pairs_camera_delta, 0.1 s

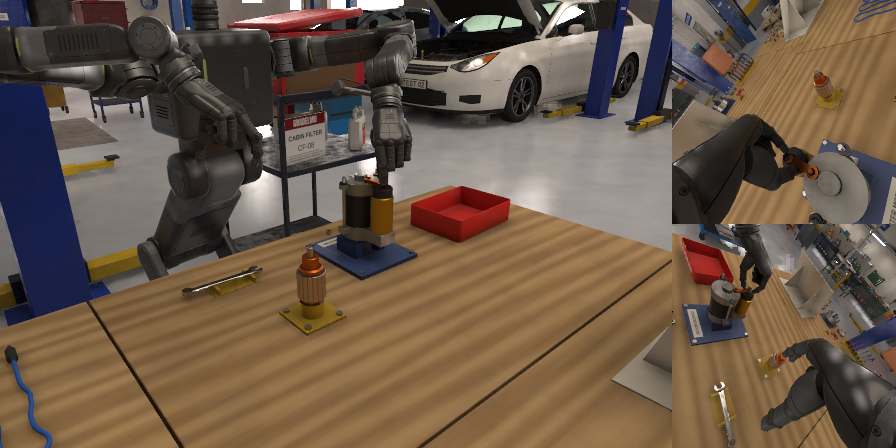R -194 -122 894, 1 92 39, 97 8 -22, 94, tips 15 -8 124, 24 101 126, 7 102 125, -10 40 66, -21 39 59. L 96 -99 1033, 2 92 39, -4 -39 92, 10, tips 15 -29 125, 15 -64 125, 7 -44 74, -10 -40 66, -22 -39 59. Base. Camera 1312, -2 -92 -39

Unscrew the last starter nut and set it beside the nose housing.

R: position x=+0 y=+0 z=+0 grip=+1 thumb thumb_x=+0 thumb_y=+0 thumb_z=+0 index index_x=+0 index_y=+0 index_z=+0 middle middle_x=+0 middle_y=+0 middle_z=+0 ring ring_x=+0 ring_y=+0 ring_z=+0 little little_x=+0 little_y=+0 little_z=+0 | L: position x=+0 y=+1 z=-1 rotation rx=-0.1 ry=+17.4 rz=+7.2 grip=+1 thumb thumb_x=+0 thumb_y=+0 thumb_z=+0 index index_x=+0 index_y=-1 index_z=+0 middle middle_x=+0 middle_y=+0 middle_z=-1 ring ring_x=+0 ring_y=+0 ring_z=+0 little little_x=+0 little_y=+0 little_z=+0 | base forward=+0 left=+0 turn_left=+0.0
